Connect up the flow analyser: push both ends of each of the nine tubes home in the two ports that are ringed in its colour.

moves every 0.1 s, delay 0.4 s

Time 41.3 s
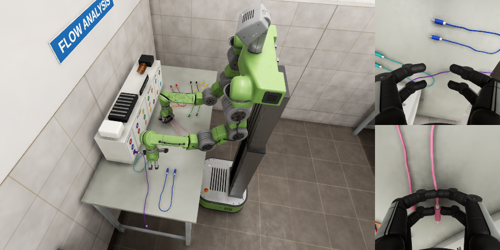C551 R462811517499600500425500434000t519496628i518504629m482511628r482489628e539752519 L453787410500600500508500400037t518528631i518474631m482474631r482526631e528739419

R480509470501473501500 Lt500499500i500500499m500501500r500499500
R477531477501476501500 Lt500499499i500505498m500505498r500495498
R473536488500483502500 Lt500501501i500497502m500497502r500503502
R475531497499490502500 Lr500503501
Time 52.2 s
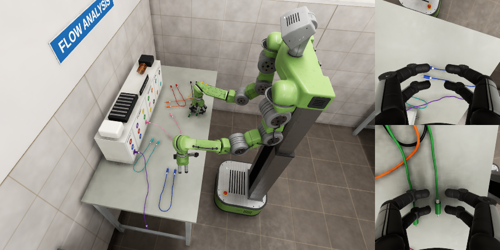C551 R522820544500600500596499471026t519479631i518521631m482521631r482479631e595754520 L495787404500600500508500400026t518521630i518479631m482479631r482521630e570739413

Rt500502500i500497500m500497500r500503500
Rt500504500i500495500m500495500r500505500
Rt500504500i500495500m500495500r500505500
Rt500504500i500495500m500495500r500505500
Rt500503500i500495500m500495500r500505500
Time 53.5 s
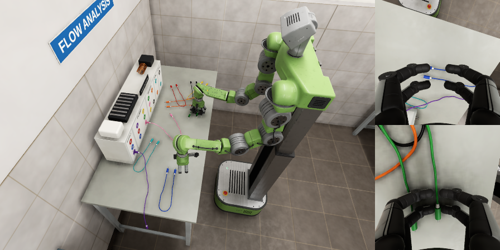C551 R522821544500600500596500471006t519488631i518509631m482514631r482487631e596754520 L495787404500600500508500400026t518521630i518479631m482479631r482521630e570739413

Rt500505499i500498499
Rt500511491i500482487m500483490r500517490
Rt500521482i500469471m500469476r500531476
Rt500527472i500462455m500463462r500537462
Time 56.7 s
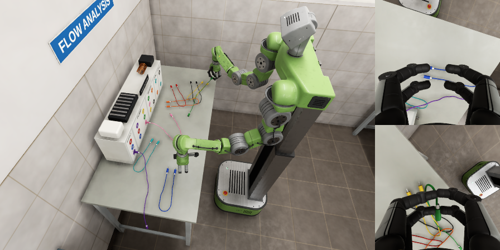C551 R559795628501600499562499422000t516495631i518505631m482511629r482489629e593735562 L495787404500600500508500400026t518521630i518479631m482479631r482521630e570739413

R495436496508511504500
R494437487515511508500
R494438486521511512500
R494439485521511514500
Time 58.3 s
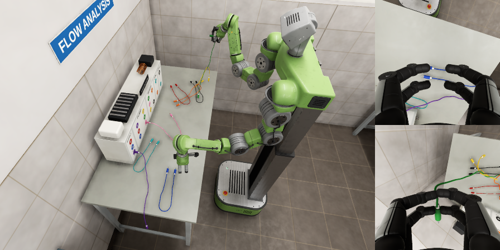C551 R549703631464572560490560421000t515495631i518505632m482511629r482489629e591722559 L495787404500600500508500400026t518521630i518479631m482479631r482521630e570739413

R495476492501502506500
R499488496500501503500
hold
hold
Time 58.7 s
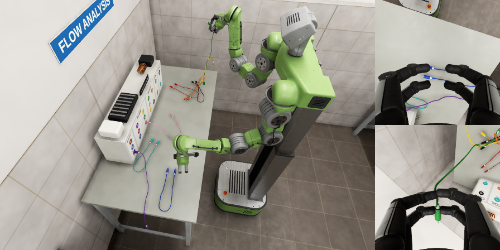C551 R543680626455560566471559425000t515495631i518505632m482511629r482489629e586713561 L495787404500600500508500400026t518521630i518479631m482479631r482521630e570739413

hold
hold
hold
R502499497
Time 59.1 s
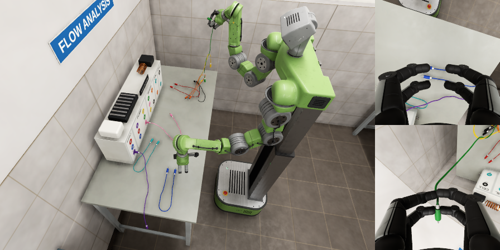C551 R542676625454559566467558425000t515495631i518505632m482511629r482489629e586711561 L495787404500600500508500400026t518521630i518479631m482479631r482521630e570739413

hold
hold
hold
hold
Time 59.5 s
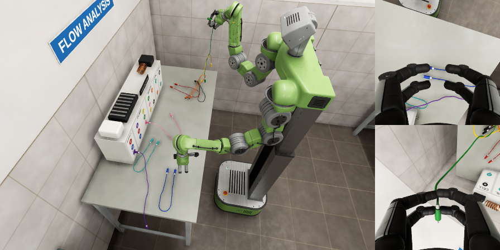C551 R542676625454559566467558425000t515495631i518505632m482511629r482489629e586711561 L495787404500600500508500400026t518521630i518479631m482479631r482521630e570739413

hold
R501499499
hold
hold
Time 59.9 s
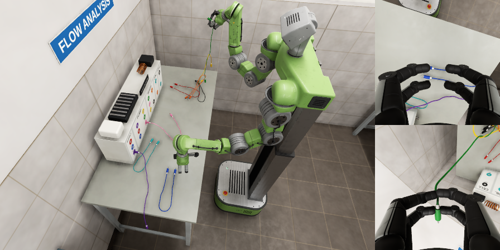C551 R542676624454559566467558425000t515495631i518505632m482511629r482489629e586711561 L495787404500600500508500400026t518521630i518479631m482479631r482521630e570739413

hold
R499493497501500501500
R496486496501499502500
R493477494501499503500
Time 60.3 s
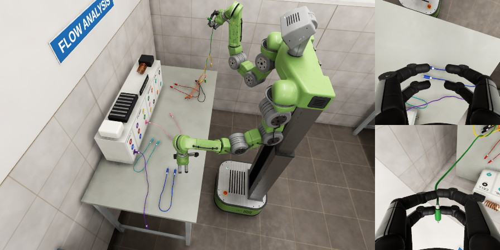C551 R542676624454559566467558425000t515495631i518505632m482511629r482489629e586711561 L495787404500600500508500400026t518521630i518479631m482479631r482521630e570739413

R491472493501499504500
R490469492501499504500
R489468492501499504500
R489468491501498504500e493476498 Le499501500
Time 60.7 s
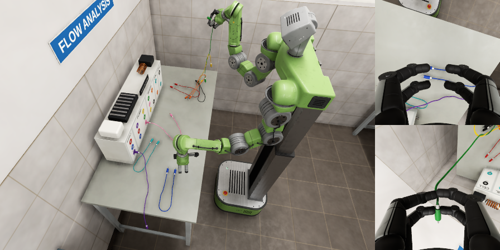C551 R541673624452558566467558426000t515495631i518505632m482511629r482489629e584708562 L495787404500600500508500400026t518521630i518479631m482479631r482521630e570739413

R490469492501498504500e494476497 Le499502500
R491469492501499504500
R490468492501499504500
R489469491501498504500
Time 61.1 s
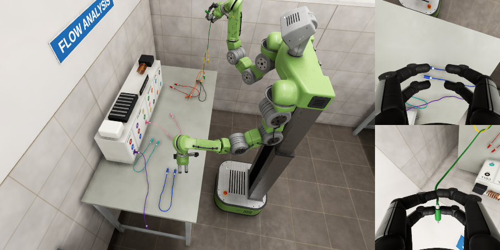C551 R535660621448554566465557426000t515495631i518505632m482511629r482489629e581699562 L495787404500600500508500400026t518521630i518479631m482479631r482521630e570740413

R489469492501498504500
R489469492
R490469492500499503500
R493475493500499503500
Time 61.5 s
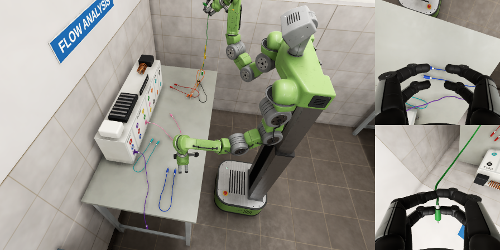C551 R531648618444551565464556425000t515495631i518505632m482511629r482489629e577689562 L495787404500600500508500400026t518521630i518479631m482479631r482521630e570740413

R496481494500499502500
R498490497
hold
R502499499
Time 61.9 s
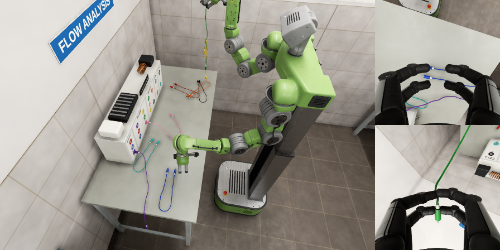C551 R525635615441549564463554425000t515495631i518505632m482511629r482489629e574679562 L495787404500600500508500400026t518521630i518479631m482479631r482521630e570740413

hold
hold
hold
hold
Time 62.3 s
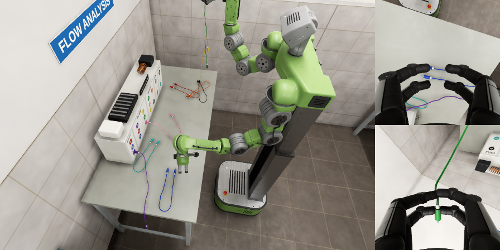C551 R524632615440548564463554424000t515495631i518505632m482511629r482489629e573676562 L495787404500600500508500400026t518521630i518479631m482479631r482521630e570740413

hold
hold
hold
hold
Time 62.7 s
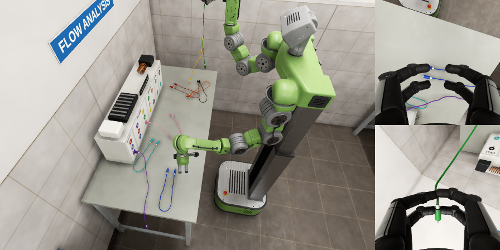C551 R524632615440548564463554424000t515495631i518505632m482511629r482489629e573676562 L495787404500600500508500400026t518521630i518479631m482479631r482521630e570740413

hold
hold
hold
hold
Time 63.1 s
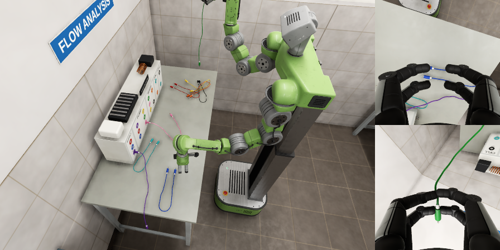C551 R524632615440548564463554424000t515495631i518505632m482511629r482489629e573676562 L495787404500600500508500400026t518521630i518479631m482479631r482521630e570740413

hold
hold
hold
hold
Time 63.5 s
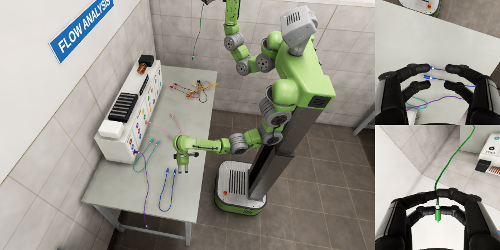C551 R524632615440548564463554424000t515495631i518505632m482511629r482489629e573676562 L495787404500600500508500400026t518521630i518479631m482479631r482521630e570740413

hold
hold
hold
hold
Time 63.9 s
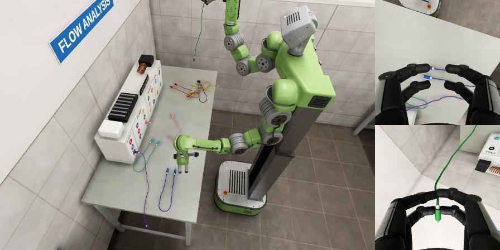C551 R524632615440548564463554424000t515495631i518505631m482511629r482489629e573676562 L495787404500600500508500400026t518521630i518479631m482479631r482521630e570740413

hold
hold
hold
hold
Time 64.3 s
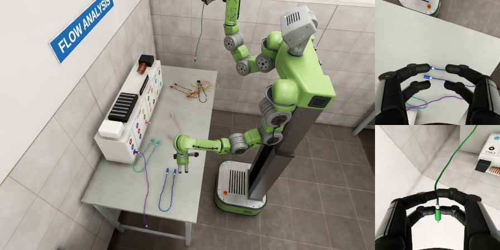C551 R524632615440548564463554424000t515495631i518505631m482511629r482489629e573676562 L495787404500600500508500400026t518521630i518479631m482479631r482521630e570740413

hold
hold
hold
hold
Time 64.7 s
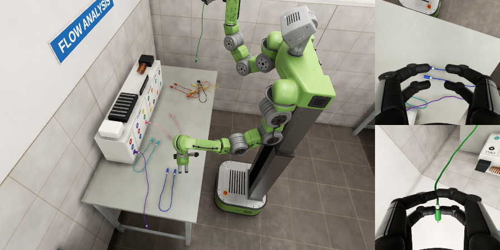C551 R524632615440548564463554424000t515495631i518505631m482511629r482489629e573676562 L495787404500600500508500400026t518521630i518479631m482479631r482521630e570740413

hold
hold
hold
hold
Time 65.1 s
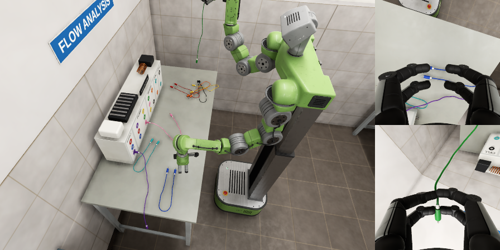C551 R524632615440548564463554424000t515495631i518505631m482511629r482489629e573676562 L495787404500600500508500400026t518521630i518479631m482479631r482521630e570740413

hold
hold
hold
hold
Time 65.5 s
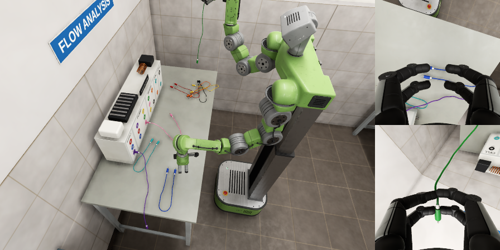C551 R524632615440548564463554424000t515495631i518505631m482511629r482489629e573676562 L495787404500600500508500400026t518521630i518479631m482479631r482521630e570740413

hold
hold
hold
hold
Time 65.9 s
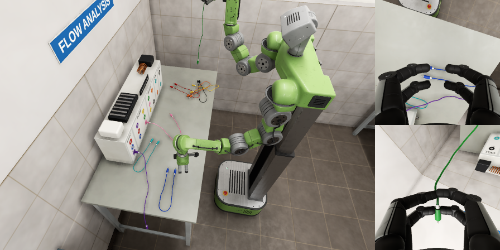C551 R524632615440548564463554424000t515495631i518504631m482511629r482489629e573676562 L495787404500600500508500400026t518521630i518479631m482479631r482521630e570740413

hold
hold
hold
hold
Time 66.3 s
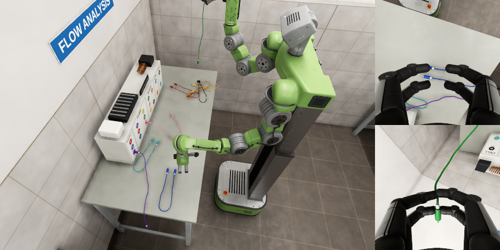C551 R524632615440548564463554424000t515495631i518504631m482511629r482489629e573676562 L495787404500600500508500400026t518521630i518479631m482479631r482521630e570740413

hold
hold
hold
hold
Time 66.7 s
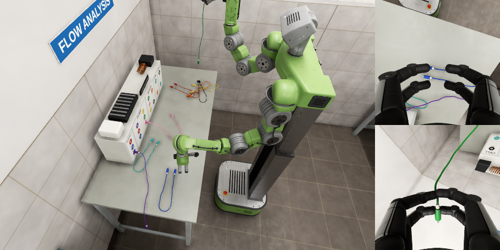C551 R524632615440548564463554424000t515495631i518504631m482511629r482489629e573676562 L495787404500600500508500400026t518521630i518479631m482479631r482521630e570740413

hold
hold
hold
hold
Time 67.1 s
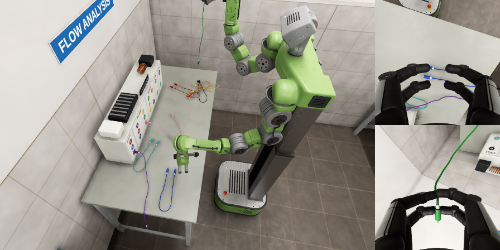C551 R524632615440548564463554424000t515495631i518504631m482511629r482489629e573676562 L495787404500600500508500400026t518521630i518479631m482479631r482521630e570740413

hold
R500503492500499502500
R498507483500498504500r500539463
R494514468500497508500
R491520454500495510500
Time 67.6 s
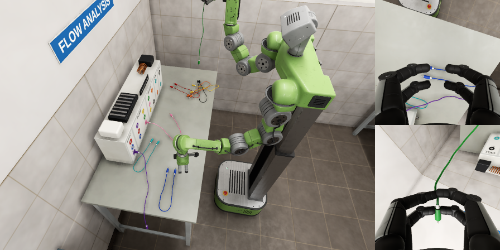C551 R524632615440548564463554424000t515495631i518504631m482511629r482489629e573676562 L495787404500600500508500400026t518521630i518479631m482479631r482521630e570740413

R490525445498494512500m500461462e497542471
R489525441496493512500 Le500497500
R489526439493492511500
R489526439492491511500r500539462
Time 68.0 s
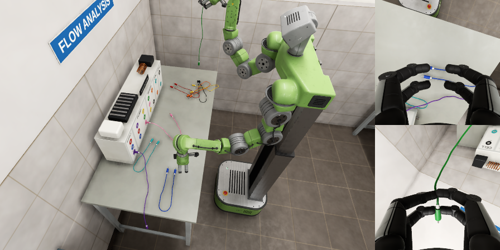C551 R521638603433542561461550423000t515495631i518504631m482511630r482490630e572687557 L495787404500600500508500400026t518521630i518479631m482479631r482521630e570740413

R489528440490490510500
R488528441489490508500
R489528440488489507500
R490527439487489506500
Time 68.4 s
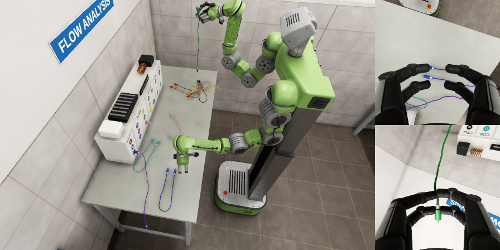C551 R516648578421533551462537416000t515494631i518504631m482511630r482490630e571704544 L495787404500600500508500400026t518521630i518479631m482479631r482521630e570739413

R491527438486489504500e505526469
R491527438485489503500
R489525440484489500500
R487525441484489497500
